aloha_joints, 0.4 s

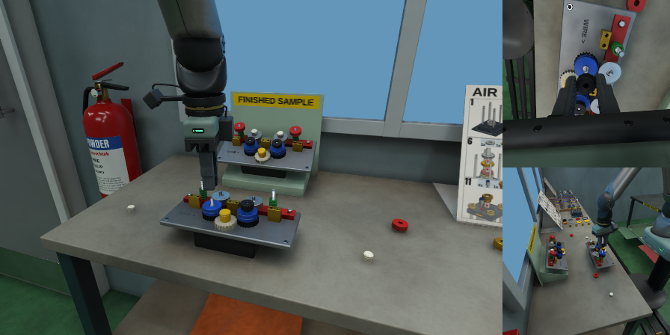R joints -3 25 8 111 -5 44 -91, 505 76 127, 0 0 -100, 97 25 0, 24. Torso joints 504. Base. Camera 92 -137 345, 87 29 -39, 31 -95 -1
[-0.048, 0.436, 0.141, 1.943, -0.091, 0.766, -1.587, 0.22, 0.504, 0.000, 0.000, 0.000]

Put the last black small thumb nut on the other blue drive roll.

[-0.054, 0.488, 0.135, 1.959, -0.104, 0.698, -1.573, 0.13, 0.504, 0.000, 0.000, 0.000]
